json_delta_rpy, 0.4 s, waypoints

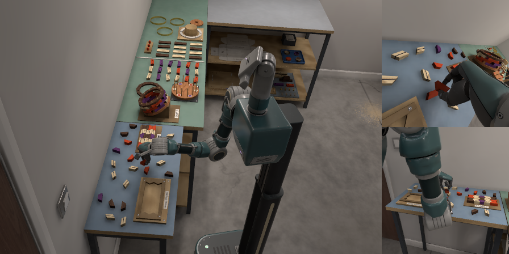R 465 -229 76, 1 -6 -100, 39 -92 6, 6, tips 15 32 124, 15 61 125, 6 44 67, -10 40 59, -21 40 54. Base. Camera 570 1023 1433, -18 -72 -67, -98 20 5

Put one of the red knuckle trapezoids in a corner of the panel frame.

{"arm": {"position": {"x": 17.0, "y": 108.3, "z": -0.6}, "rotation": {"roll": -0.9, "pitch": -0.5, "yaw": 22.3}, "grip": 0.00, "thumb": {"thumb_x": 0.9, "thumb_y": 11.1, "thumb_z": -3.0}, "index": {"index_x": 1.9, "index_y": -10.3, "index_z": -3.5}, "middle": {"middle_x": 0.0, "middle_y": 0.0, "middle_z": -3.2}, "ring": {"ring_x": -0.1, "ring_y": 0.6, "ring_z": -1.8}, "little": {"little_x": -0.1, "little_y": 1.2, "little_z": -2.7}}, "base": {"forward": -0.1, "left": 0.1, "turn_left": 0.0}}
